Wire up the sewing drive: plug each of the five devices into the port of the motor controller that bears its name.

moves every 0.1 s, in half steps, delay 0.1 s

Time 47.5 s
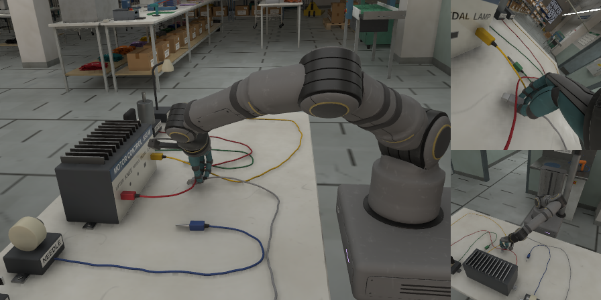C524 R483612466497600507532494595010t512526604i518550606m504549605e538539395

R554504422500502504500
R547502430500502506500
R536500447500500506500e550480470
R520498470500500506500
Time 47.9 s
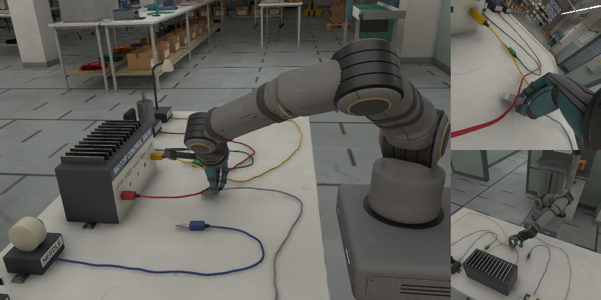C524 R493613453494600508533495594010t512526604i518550606m504549605e551534385

R509500487
hold
R500500500
hold
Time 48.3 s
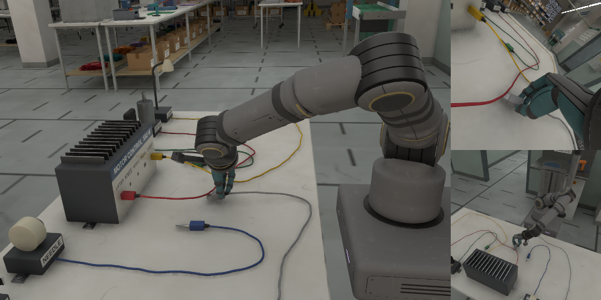C524 R495613450492599508533495594010t512526604i518550606m504549605e553533384

hold
R512498499498500496500
R524496494
R532492494500500498500
R530486494500500504500
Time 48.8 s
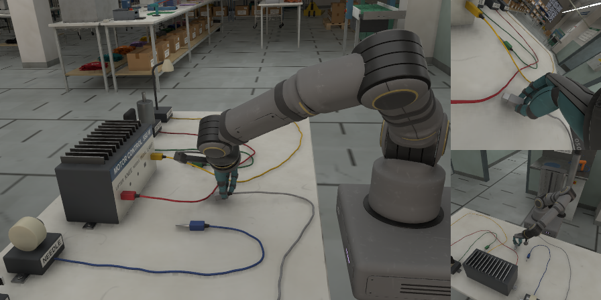C524 R498612449494600507533495594010t512526604i518550606m504549605e555532384

R526476500503500512500
R517464507503500520500
R501456516504500526500
R484456525504500526500
